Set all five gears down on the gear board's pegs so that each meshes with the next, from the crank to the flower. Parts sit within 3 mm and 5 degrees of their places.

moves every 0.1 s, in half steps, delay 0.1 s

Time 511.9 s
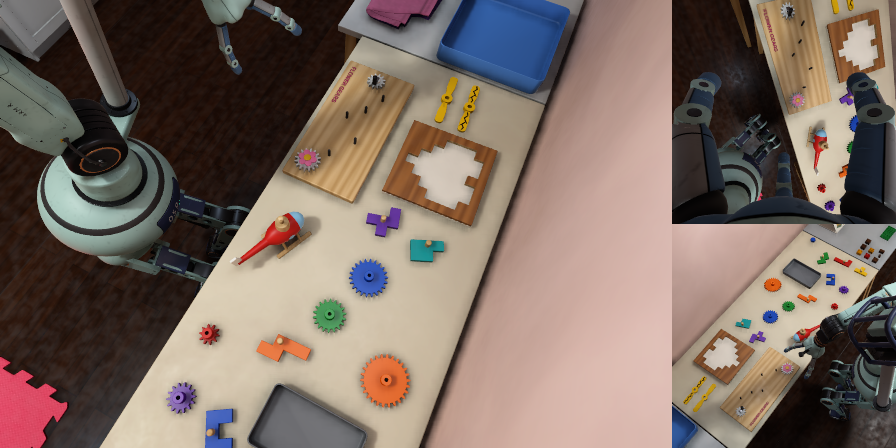C567 R463658417539590519534505406142t500418647i571541647m429541647e369595354

hold
B499501495
B496503482
B493505465
B491507451
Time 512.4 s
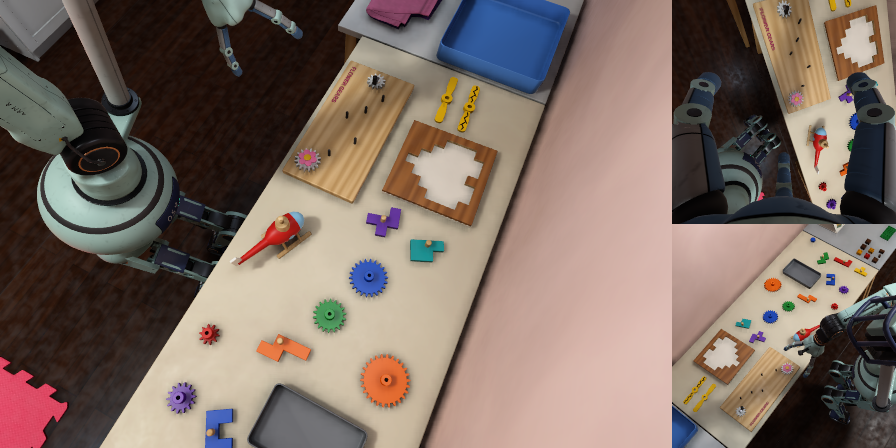C567 R464658414540590518530505405142t500418647i571541647m429541647e368595355

B489509441
B488510436
B488510435
B489509442
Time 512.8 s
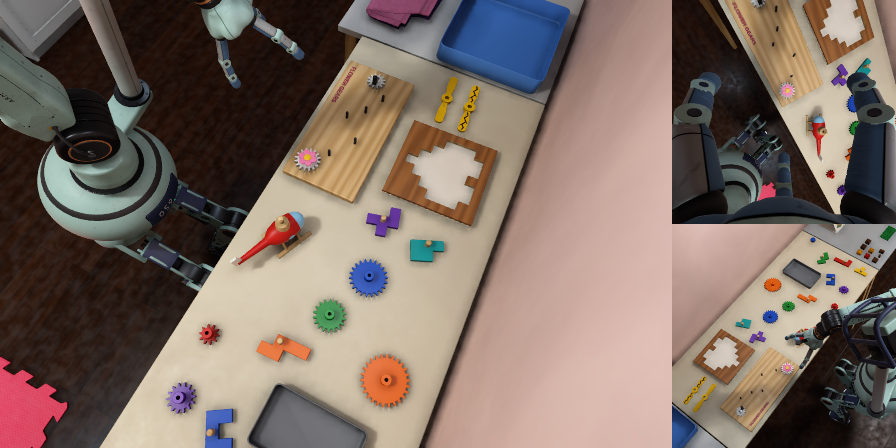C567 R466658404542590510512505401142t500418647i571541647m429541647e361595362

B491508454
B494505468
B497502485
hold
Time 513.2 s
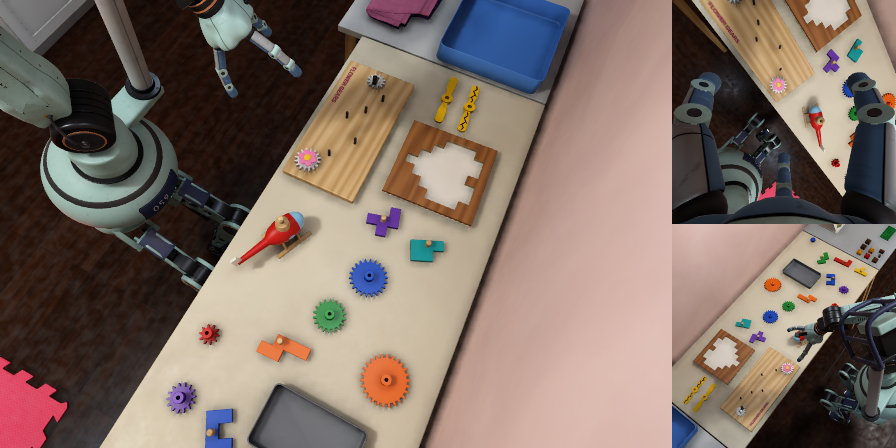C567 R467658397543590504500505400142t500418647i571541647m429541647e357595369

hold
hold
hold
hold
R508502497499500499500t500503500i497498500m503498500
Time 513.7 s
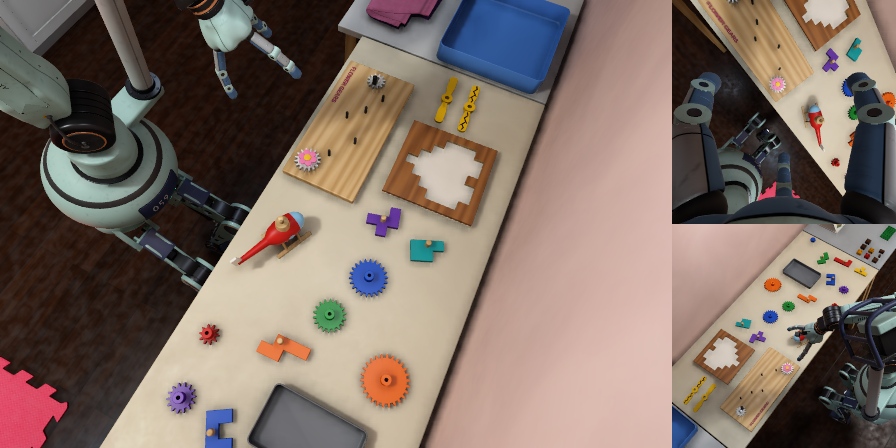C567 R467658396543590504500505400142t500418647i571541647m429541647e356595370

R518506492498500496500t500512500i490494500m510494500
R531512488497498492500i490494500m510494500
R539516485495498490500t500510499i491495499m509495499
R547518479493498487500t500507499i491495499m509495499
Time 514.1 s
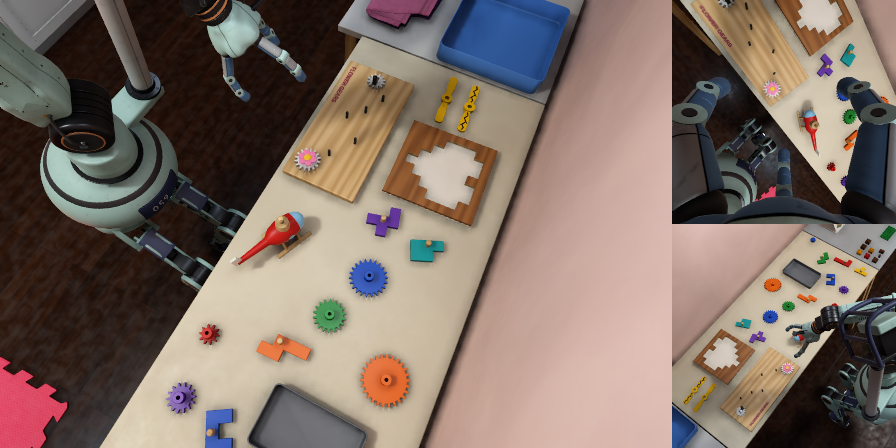C567 R473661394548588503501503400123t500430647i560534647m440534647e360594372

R554522472491498486500t500506500i490495500m510495500
R557526466491498486500t500505500i489494500m511494500
R556526464491496486500t500506500i489494500m511494500
R553528462490496485500t500507500i490494500m510494500
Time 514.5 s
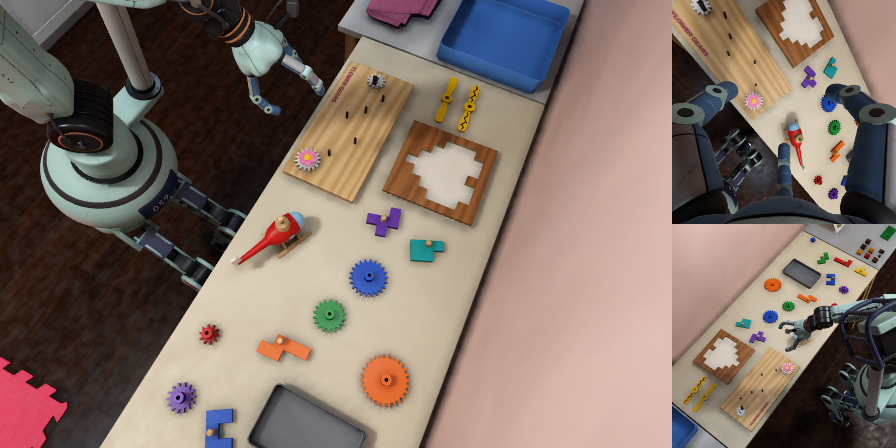C567 R485666387556583498503496400099t500438646i548528647m452528647e367593375

R550530462490496485500t500508500i490494500m510494500
R547532459491496486500t500509500i490494500m510494500
R545532455490496488500t500509500i490494500m510494500
R542534452488496489500t500509500i490494500m510494500
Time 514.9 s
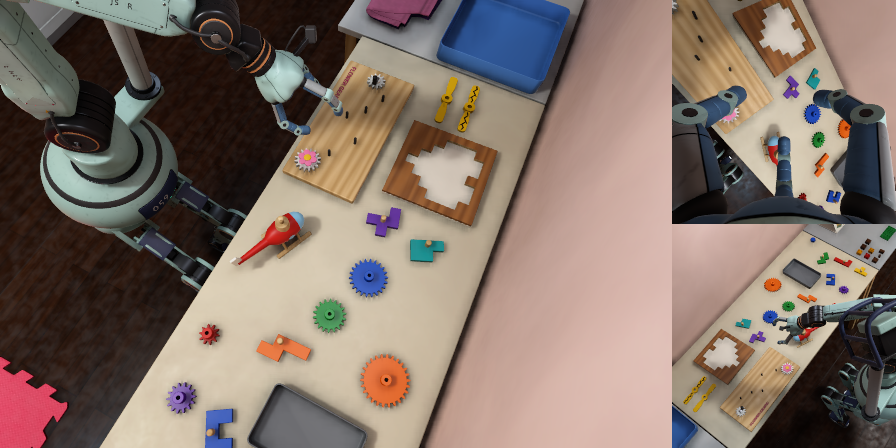C567 R495672379563577495505489401078t500447646i538522647m462522647e373593377

R540538452488496489500t500511500i490494500m510494500
R535538451490498490500t500512500i491494500m509494500
R531538450490498490500t500512500i496497500m504497500
R527540448490496490500t500512500i496498500m504498500
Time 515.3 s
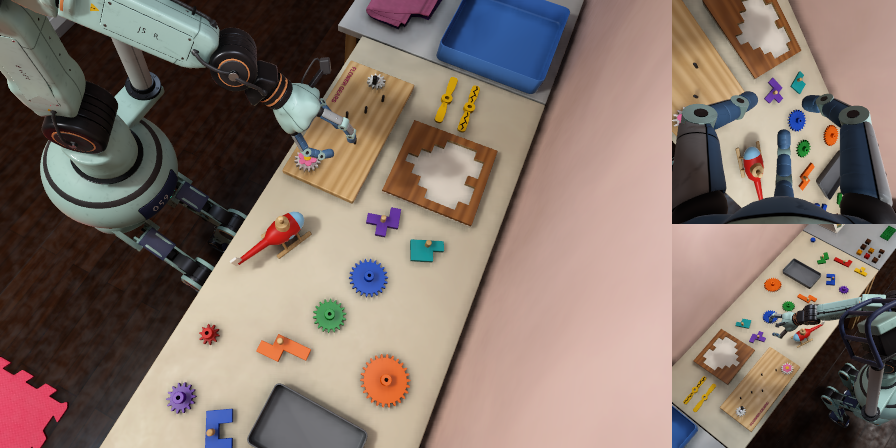C567 R504680368569572491507481402051t500460647i527515647m473515647e382594377

R524542446491496492500t500502500
R520542444491496492500t500508498i486492495m514492495
R517542444490496493500t500505500i499500500m501500500
R512544443491498495500t500510498i490495496m509495496
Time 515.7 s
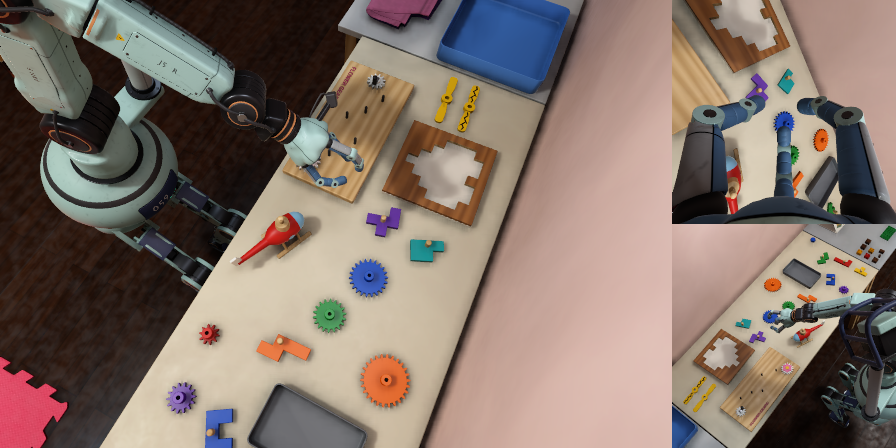C567 R509689356573567488509473404034t500469646i519511645m481511645e392597376

R510546443493498496500t500501501i506503502m494503502
R505546445493498496500
R503546445493498496500
R500546448494498495500i503502501m497502501
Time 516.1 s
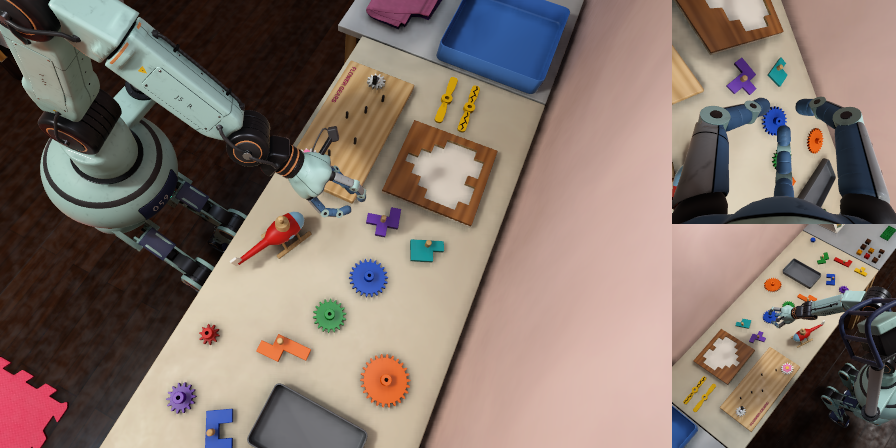C567 R511700344576564486510468406036t500473646i522512646m478513646e401600372

R497550448494498495500
R496552449494500497500
R494552451494500497500
R492554454494500497500
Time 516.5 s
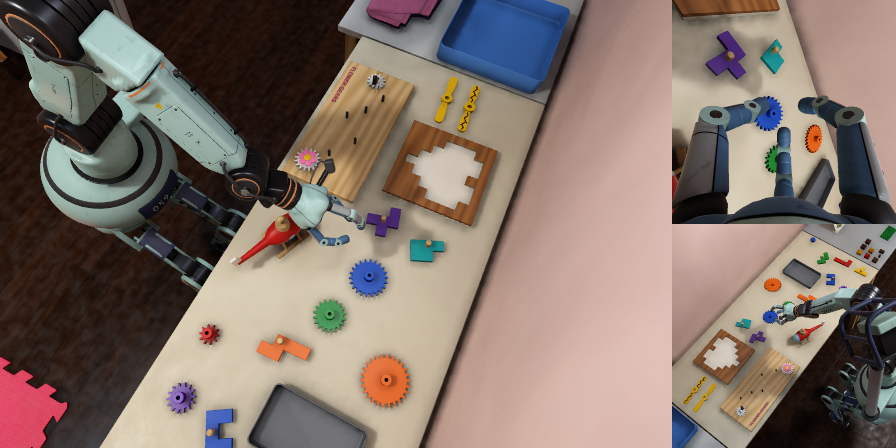C567 R510711333577561484510464407039t500472646i524514646m476514646e409605366

R490554458496502499500
R493550463496502499500
R495548470
R498542479
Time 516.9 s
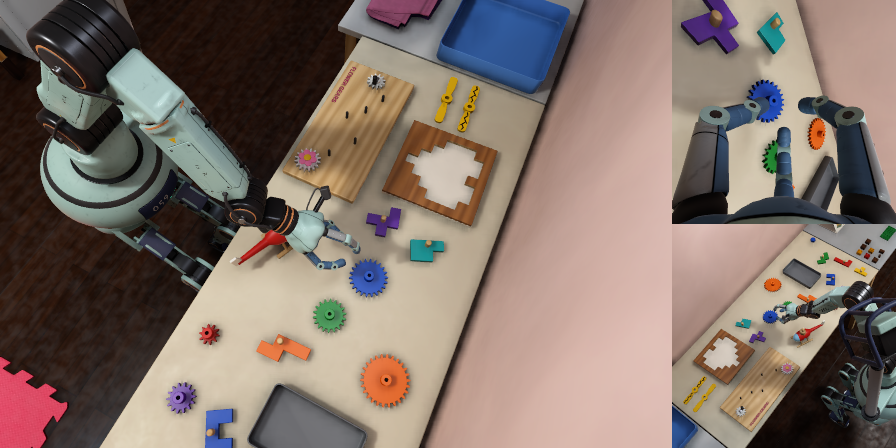C567 R508722324578560482509460409039t500472646i524514646m476514646e417611360

R501536484
R503526491
R503518497499502499500
hold
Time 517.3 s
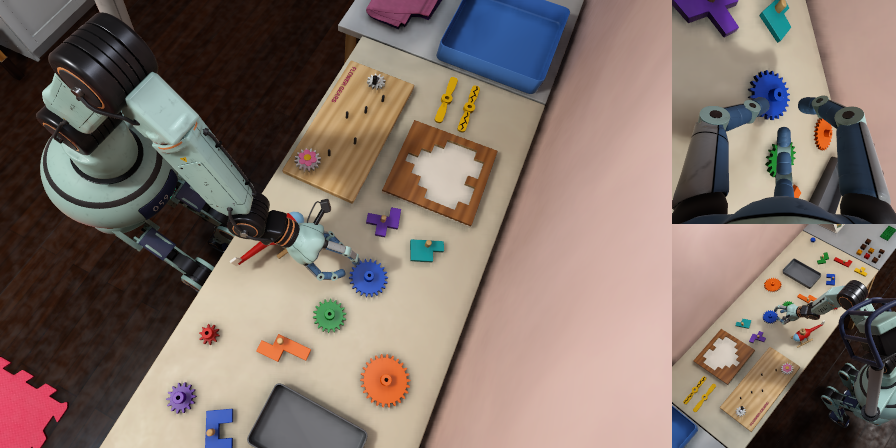C567 R509729321578559481509460409039t500472646i524514646m476514646e422617355

R500502500
R500500500
hold
R503502500
R511506497
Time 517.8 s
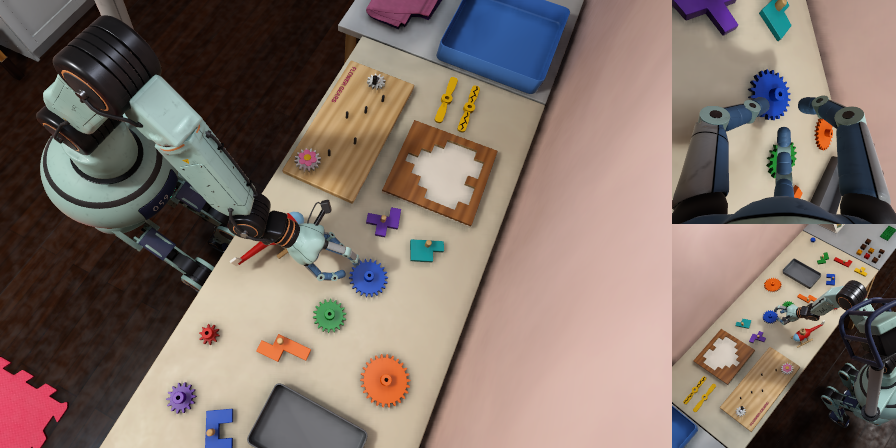C567 R509730321579559481508460409039t500472646i524514646m476514646e423617355

R521514495
R532524492
R541530489
R539530490500498503500
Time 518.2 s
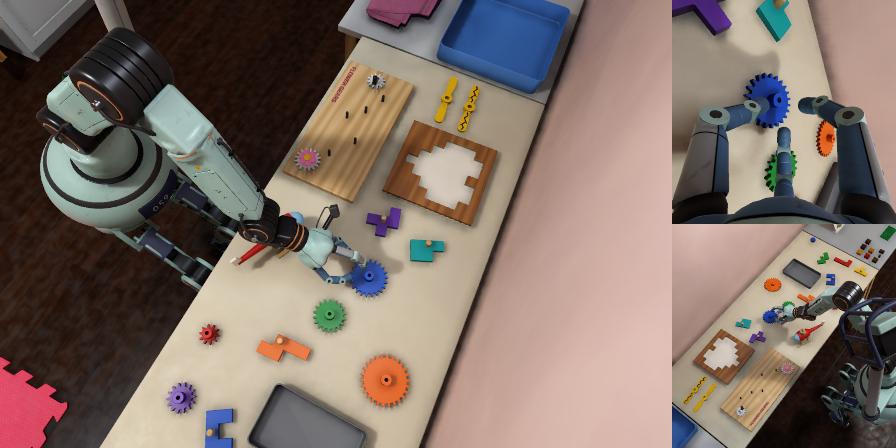C567 R514734319578559481508460409039t500472646i524514646m476514646e426621354

R534526491
R529522492500500500500
R522518494
R517514497
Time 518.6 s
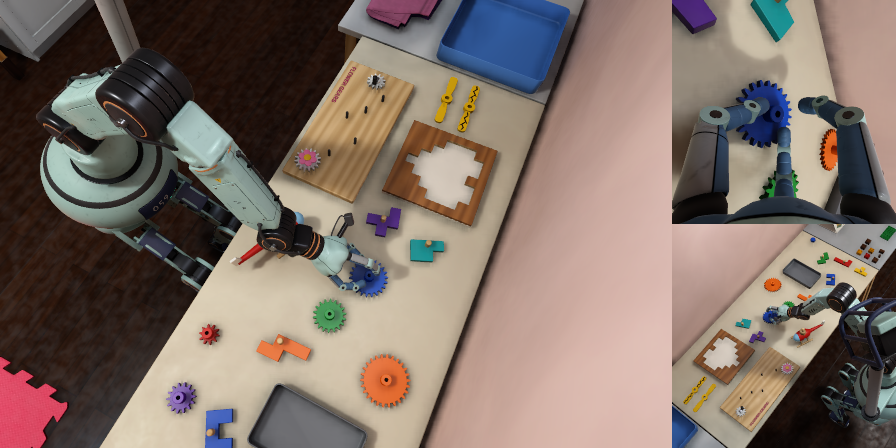C567 R522740317578560481509460409039t500472646i524514646m476514646e432628352

R511508497
R506504500
hold
R500500500
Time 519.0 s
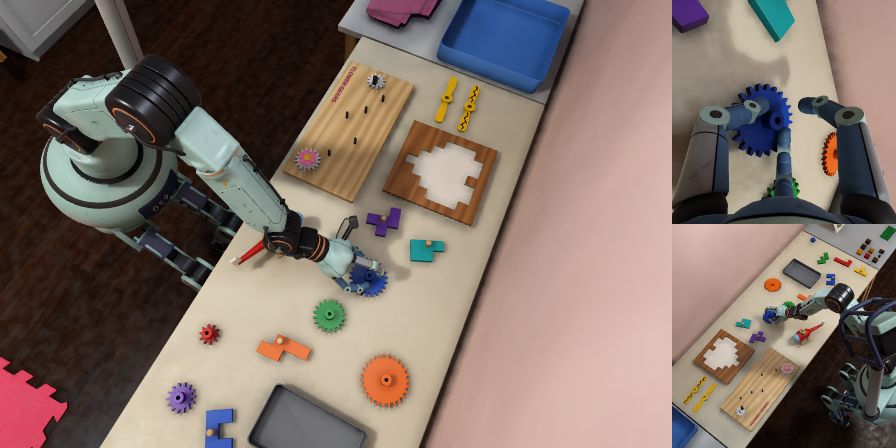C567 R524741317578560481509460409039t500472646i524514646m476514646e434630351

hold
Rt500506500i495497500m505497500
Rt500502500i498499500m502499500
R500500497t500505499i494496498m506496498
Rt500505500i496498500m504498500
R500500500t500504500
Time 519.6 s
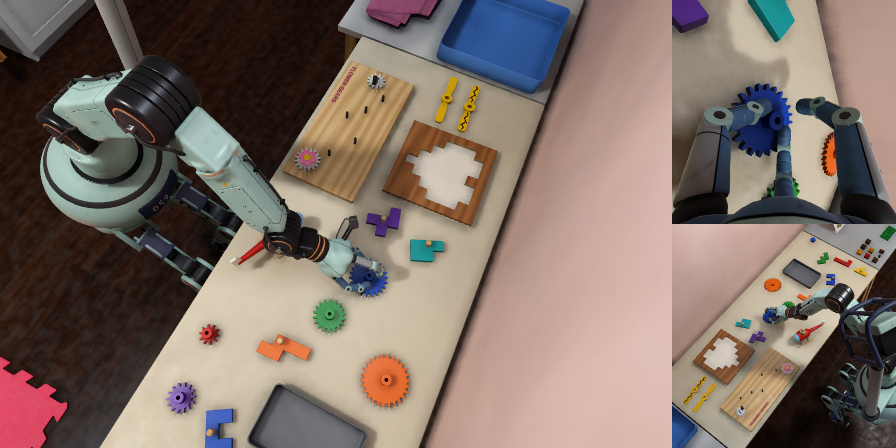C567 R524741316578560481509460409032t500476646i521512646m479512646e434630351

Rt500504500i498499501m502499501
Rt500501500i499500500m501499500
Rt500504498i496498498m505496497
Rt500506498i494496497m507495496
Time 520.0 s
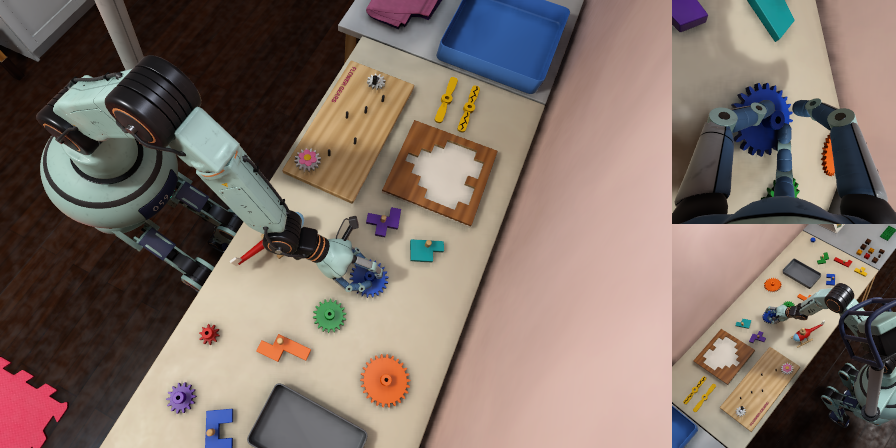C567 R524741316578560481509460409026t500479647i517510647m482511647e434630351

hold
Rt500506498i496497498m506494497
hold
hold
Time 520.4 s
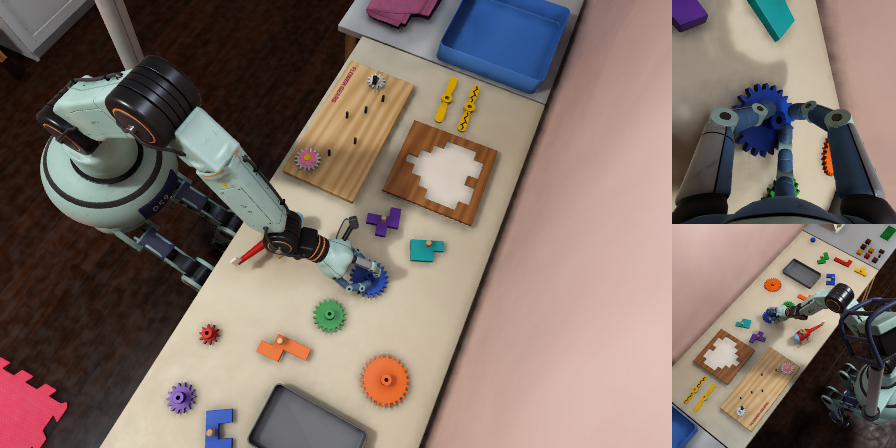C567 R524741317578560481509460409019t500481646i512507644m484512646e434630351

hold
hold
hold
R500498500
R499486501
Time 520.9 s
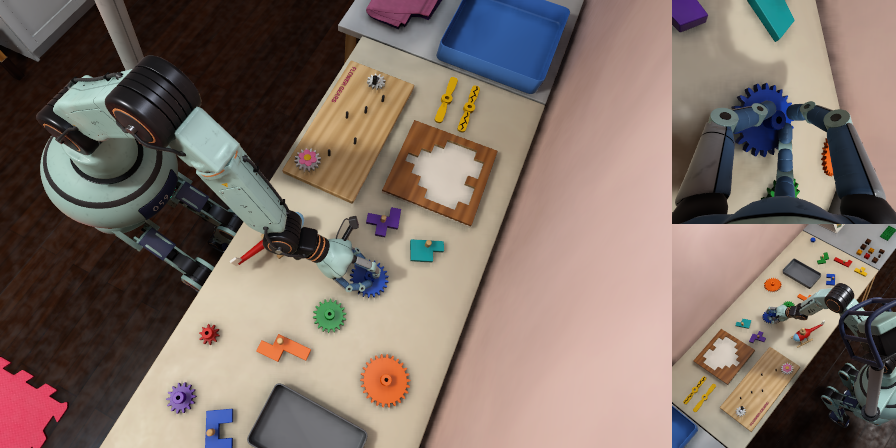C567 R524741316578560481509460409018t500481646i511506643m484512646e434630351

R500470506
R502450524m505492497
R504436545500498500500
R506438566500494500500
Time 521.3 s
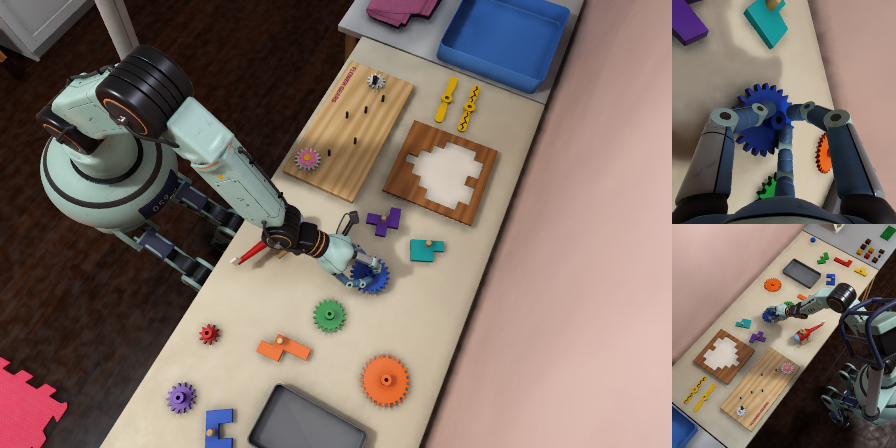C567 R524735319578560481509460409018t500481646i511506643m484511646e431626354

R508448582500492500500
R508460593500488500500
R510472600500486500500
R510482600500486500500
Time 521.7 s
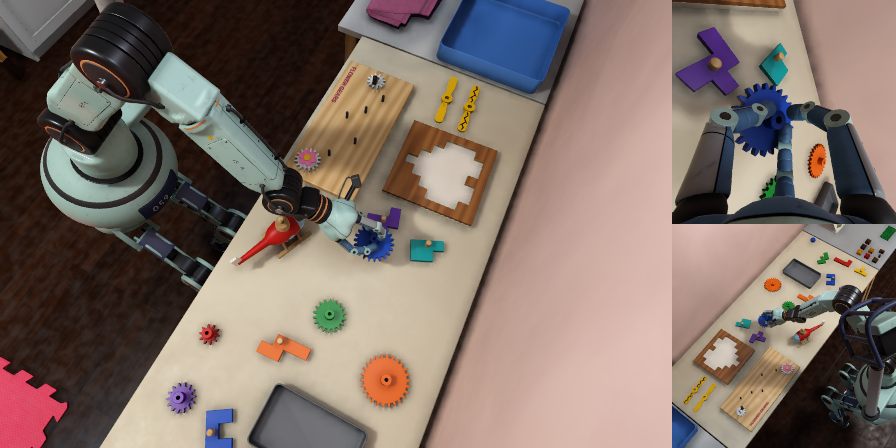C567 R526723336579560486514459410018t500481646i511506643m484511646e426617363

R509490602500484500500
R509492602501482499500
R510494603501482499500
R510496603500482500500
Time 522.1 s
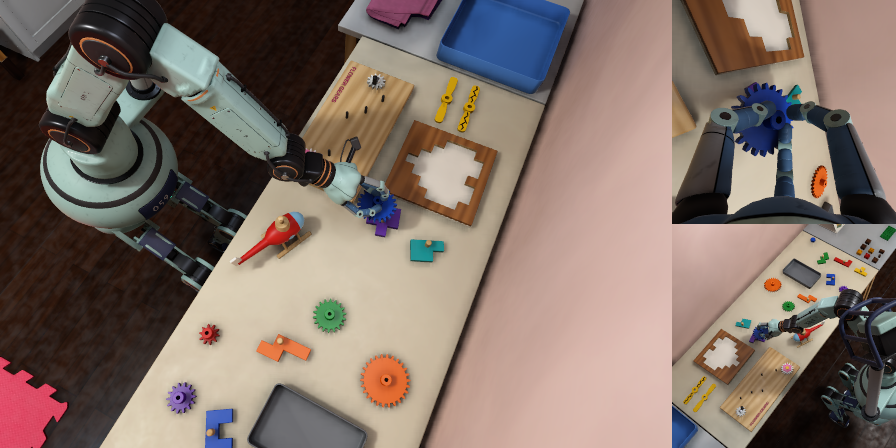C567 R528720359580559495525459412018t500481646i511506643m484511646e425614370

R510498603500480500500
R510500603500480500500
R509500602501480501500
R509500604503480500500
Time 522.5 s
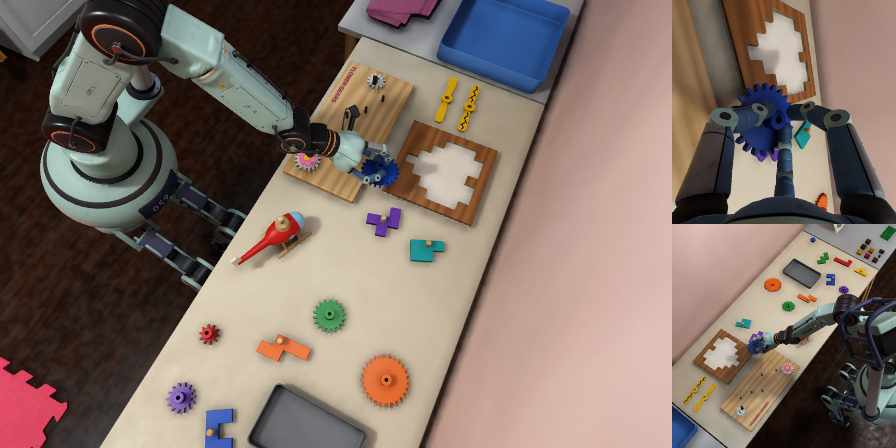C567 R531720385580559508538459417018t500481646i511506643m484511646e427614378

R510500603501482499500
R511502602500482500500
R510504603500482500500
R509504602501484499500t500506498m504492497
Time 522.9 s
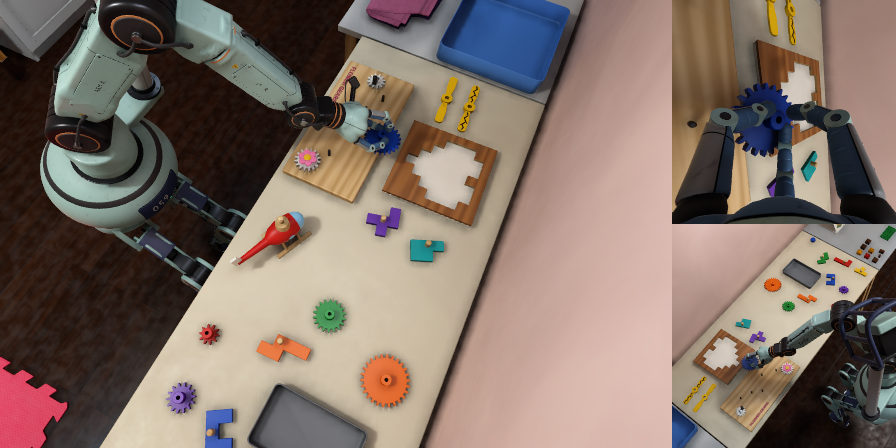C567 R533720406579559518548460422018t500481646i511506643m484511646e429616383

R509506602501486499500
R509508602500488500500
R509508599500488500500
R508508587
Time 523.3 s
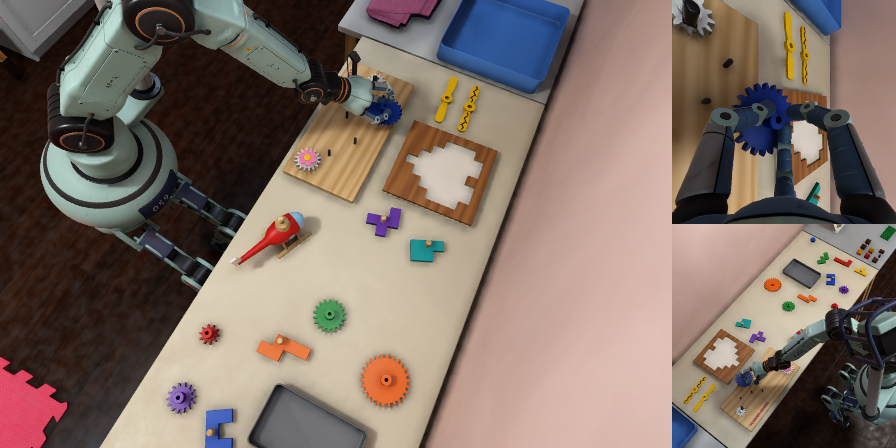C567 R535721428576559526556459428018t500481646i511506643m483511646e433620392

R508508573500496500500
R504508554
R502506535
R500502517
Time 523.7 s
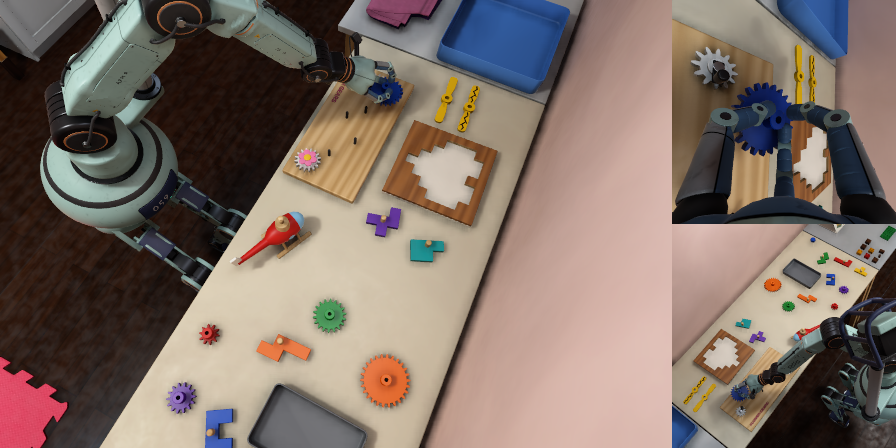C567 R537723445575559529559459430018t500481646i511506643m483511646e436624400

hold
R500498500501498499500
hold
hold
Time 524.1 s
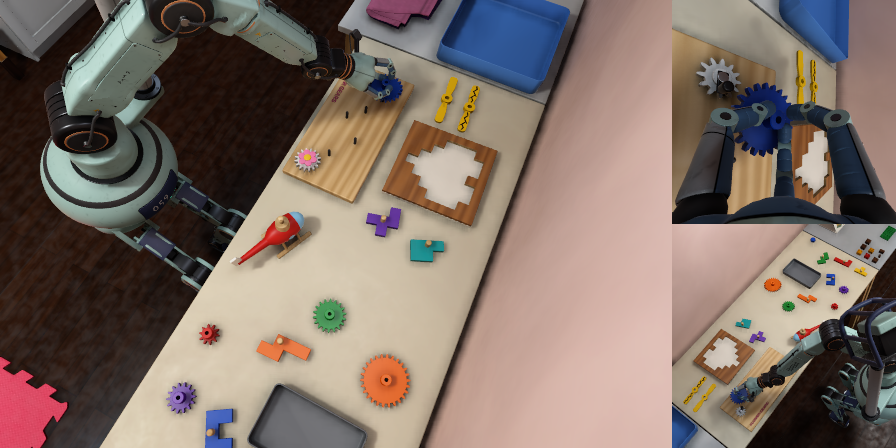C567 R537723447575559529559459430018t500481646i511506643m483511646e436624401

R500502500
R499504499500504503500
R497508500500506503500
R499510501
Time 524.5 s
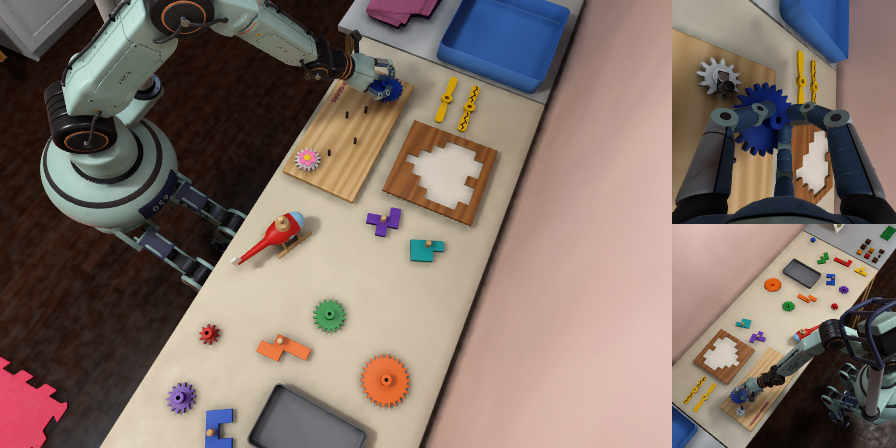C567 R537724447575559529559460430018t500481646i511506643m483511646e436625401

R499510501500504500500
R500510500500506500500
R499510501500504503500
R499510501500504503500
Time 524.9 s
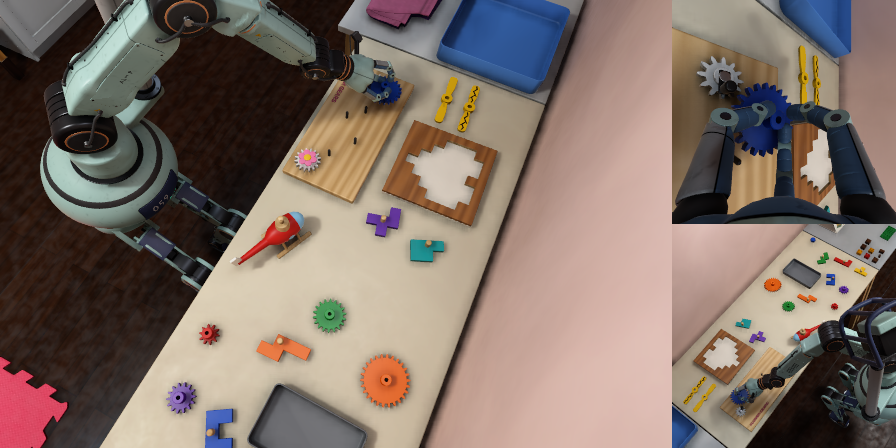C567 R537726447576560526556460427018t500481646i511506643m483511646e437626402

R500510500
R500510500500502500500
R500510500500502500500
R500510500
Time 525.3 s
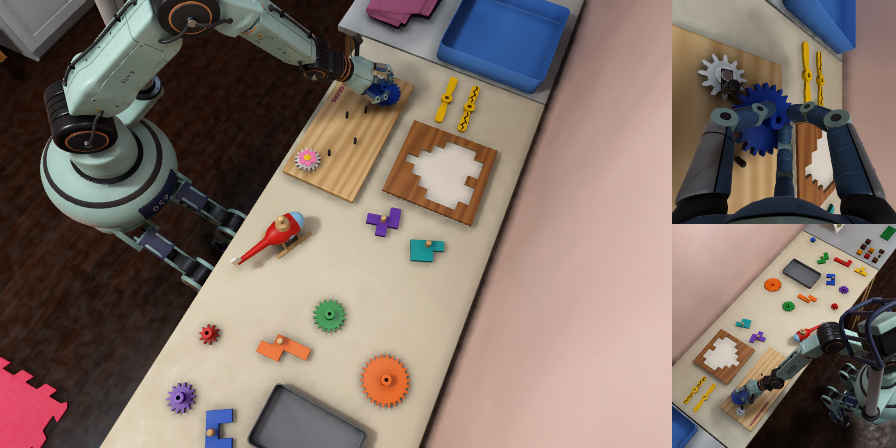C567 R537729447576561524555461426018t500481646i511506643m483511646e438627403

R500510500
R500512500
R500512500
R500510500
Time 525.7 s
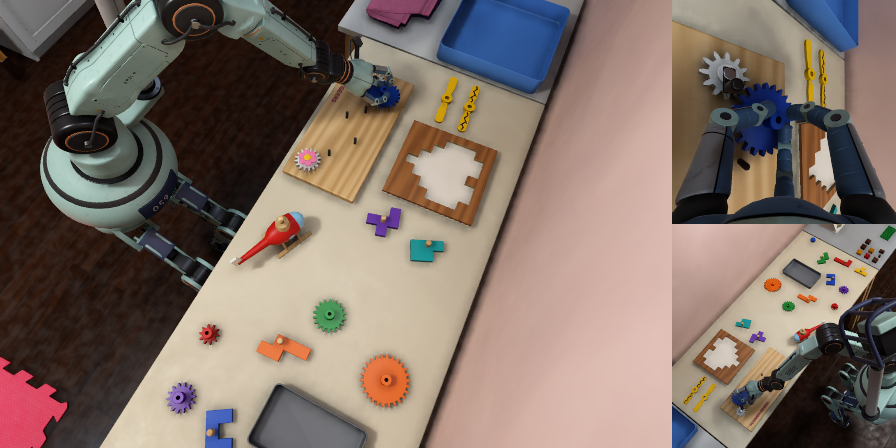C567 R537731447576561524555461426018t500481646i511506643m483511646e439628404

R500510500
R500510500
R500510500
R500510500
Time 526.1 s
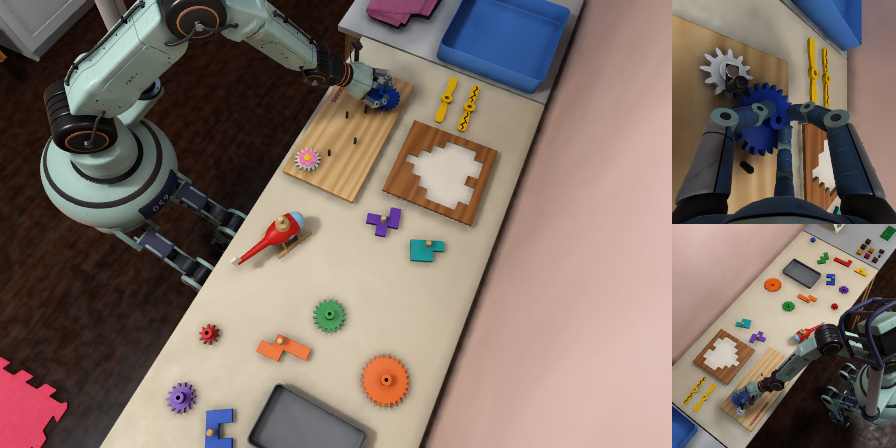C567 R537733447576561524555461426018t500481646i511506643m483511646e440630404

R500512500
R500510500
R500508500
R499506499
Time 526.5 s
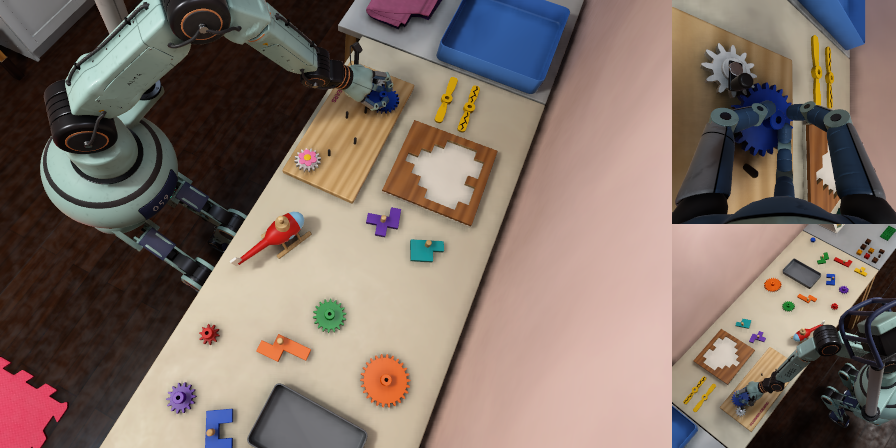C567 R537736447576561524555461426018t500481646i511506643m483511646e441631404

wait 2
Rt500505498m503494498
Rt500502499m501498499
Rt500499500i501501500m499501500
Rt500497500i503502500m497501500
R500500500t500495500i505503500m495502500
Rt500492500i509505502m493503500
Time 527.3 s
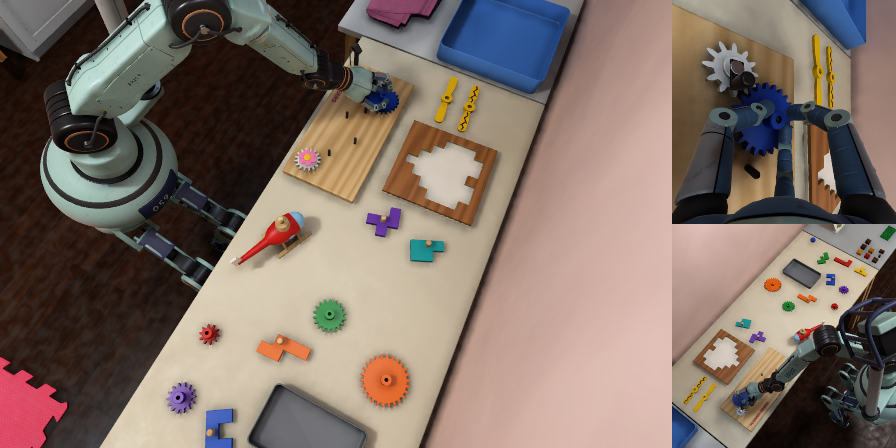C567 R537737447576560524555461426021t500479647i511506643m482512646e441632405

Rt500494500i509505503m496502500
Rt500497500i508505503
hold
Ri503502501
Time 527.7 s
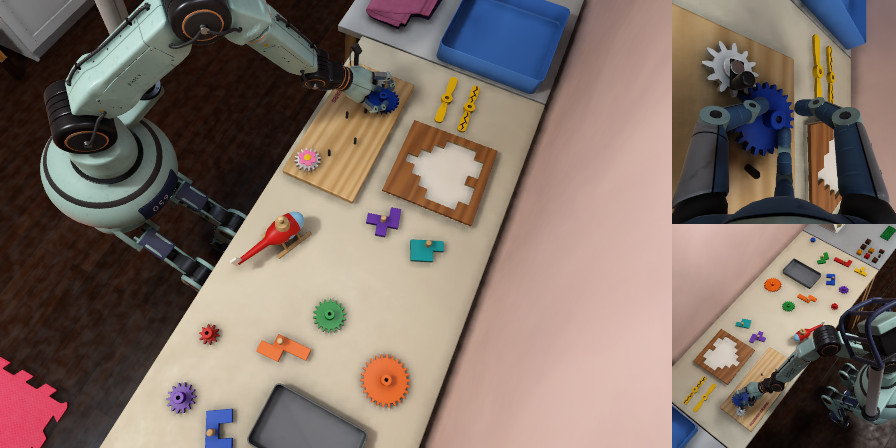C567 R537737447576561524555461426037t500472647i521512646m477514646e441632405

R500496500m499500501
R500484500
R497468497m499500500
R493442487
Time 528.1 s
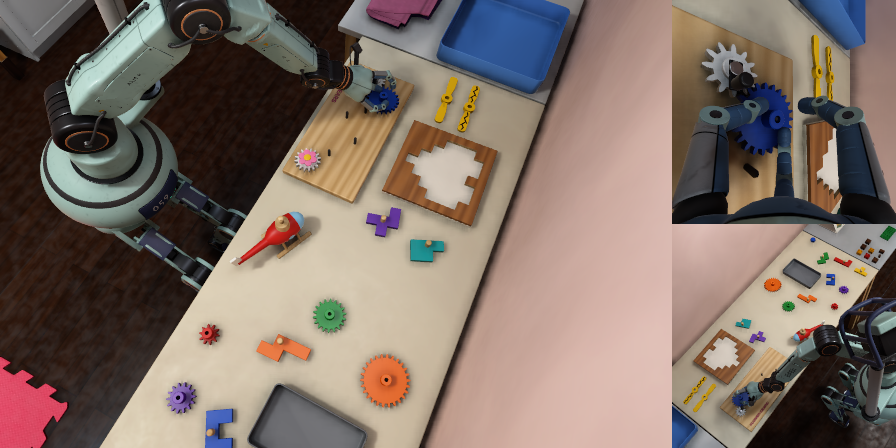C567 R537735447576561524555461426039t500472647i523513646m476514647e441631404

R489424473
R484426447500502503500
R484440421499504507500
R487460406499506507500
